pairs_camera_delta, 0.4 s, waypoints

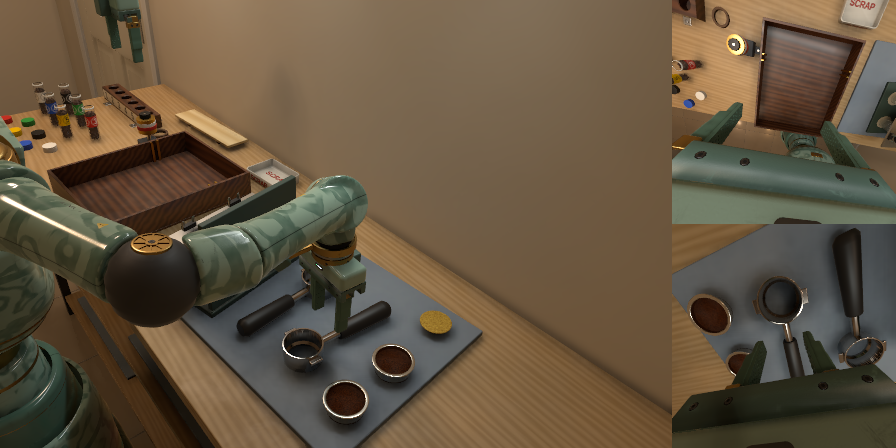R -11 144 854, -5 83 55, -60 -47 65, 52. L -466 -388 1167, -5 82 57, 65 46 -61, 110. Base. Camera 694, 4 -82 -56

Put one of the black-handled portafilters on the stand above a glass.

R: position x=-10 y=+47 z=+34 rotation rx=+0.4 ry=+0.5 rz=-0.2 | L: position x=+0 y=+0 z=+0 | base forward=+0 left=+0 turn_left=+0.0
